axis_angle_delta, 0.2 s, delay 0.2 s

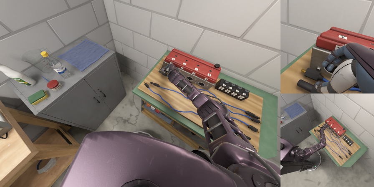R 670 -42 70, 39 42 -82, 90 -34 26, 31, tips 13 18 104, 20 61 105, 5 61 105, -8 34 56, -18 33 50. Base. Head 15 61. Camera 114 16 633, 46 13 -88, 26 -96 0

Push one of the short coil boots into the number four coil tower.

position: 0.4 0.2 -0.2; rotation: -0.40 -0.38 -0.83 1.9; gripper: 2.7; thumb: 0.0 0.4 0.0; index: 0.0 -0.2 0.0; middle: 0.0 -0.2 0.0; ring: 0.0 0.1 -0.1; little: 0.0 0.0 0.0
base: 0.0 0.0 0.0
